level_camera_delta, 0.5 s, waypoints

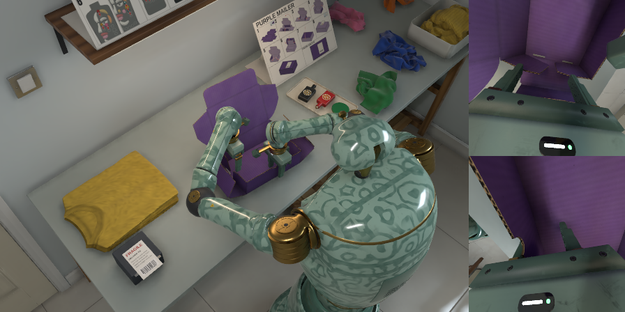R 160 1406 991, 3 100 -5, -57 5 82, 50. L -13 1321 975, 2 100 -3, 57 -4 -82, 90. Base. Camera 1422, 0 80 60, 100 0 0

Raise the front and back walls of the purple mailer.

R499510501498500498501 L522518472504500502499 B500500500
